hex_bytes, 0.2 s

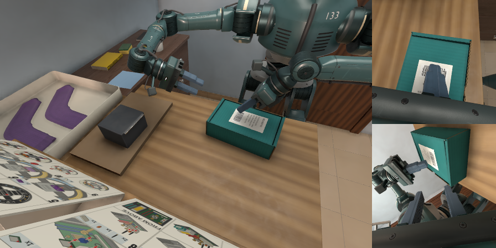R 17 367 520, 89 44 -13, -41 88 23, 40. L 164 419 459, -59 79 15, 50 21 84, 0. Base. Camera 526, -4 73 69, 100 5 0

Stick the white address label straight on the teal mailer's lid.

800800800800800800A2972C80B617800800800A2E800800800
